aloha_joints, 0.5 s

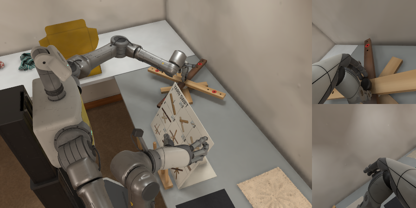R joints 12 63 55 129 -95 91 -93, 422 -369 456, 53 73 -43, 81 -59 0, 104, tips 9 -10 133, 25 112 135, 7 113 135, -11 113 131. L joints 65 54 -72 93 47 -91 111, 737 344 90, 0 -2 -100, -55 -84 2, 36, tips 14 -24 134, 26 -77 135, 7 -77 135, -11 -44 71. Torso joints 687. Base. Camera 193 -866 1125, 20 70 -69, 94 -33 -6
[1.139, 0.950, -1.264, 1.616, 0.819, -1.588, 1.944, 0.35, 0.014, -0.024, 0.134, 0.026, -0.077, 0.135, 0.007, -0.077, 0.135, -0.011, -0.044, 0.071, 0.215, 1.096, 0.960, 2.256, -1.660, 1.594, -1.619, 1.00, 0.009, -0.010, 0.133, 0.025, 0.112, 0.135, 0.007, 0.113, 0.135, -0.011, 0.113, 0.131, 0.687, 0.000, 0.000, 0.000]

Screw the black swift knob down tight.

[1.232, 0.762, -1.272, 1.315, 1.031, -1.909, 2.414, 0.35, 0.015, -0.025, 0.134, 0.025, -0.078, 0.135, 0.007, -0.077, 0.135, -0.011, -0.043, 0.070, 0.217, 1.098, 0.962, 2.257, -1.657, 1.595, -1.617, 1.00, 0.009, -0.010, 0.133, 0.025, 0.112, 0.135, 0.007, 0.113, 0.135, -0.011, 0.113, 0.131, 0.686, 0.000, 0.000, 0.000]
